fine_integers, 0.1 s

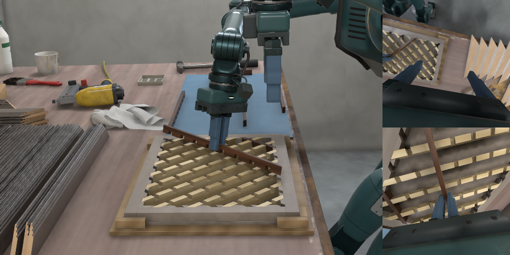R 430 124 62, 14 11 -98, 70 69 18, 8. L 328 420 266, 0 -1 -100, 1 100 -1, 110. Base. Camera 380 1418 516, 8 -95 -30, -100 -7 -4
42974,12375,6235,11778,28113,2435,807,32799,41966,26609,133,31386,-124,11000,0,0,0

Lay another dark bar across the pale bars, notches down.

43050,12286,5335,11716,28263,2539,6,32797,41966,26609,133,31387,-122,11000,0,21,0
